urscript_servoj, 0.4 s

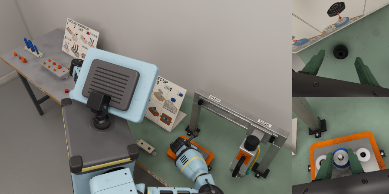R joints 92 24 -104 113 36 -62 -105, 467 2 107, 57 32 -76, 50 -87 1, 33. L joints 109 100 -123 134 -109 73 26, 233 432 64, 0 0 -100, -18 -98 0, 70. Torso joints 507. Base. Camera 13 -618 1248, 21 67 -71, 94 -33 -3
servoj([1.6077, 0.4253, -1.8096, 1.9709, 0.6311, -1.0835, -1.8272]) # right
rq_move(179) # right
servoj([1.8947, 1.7490, -2.1488, 2.3341, -1.8983, 1.2792, 0.4612]) # left
rq_move(94) # left
set_torso([0.507])
set_base([0.000, 0.000, 0.0000])

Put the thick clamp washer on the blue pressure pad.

servoj([1.6072, 0.4245, -1.8098, 1.9697, 0.6312, -1.0834, -1.8276]) # right
rq_move(255) # right
servoj([1.8525, 1.7233, -2.1916, 2.3129, -1.9488, 1.2070, 0.4848]) # left
rq_move(122) # left
set_base([0.000, 0.000, 0.0002])
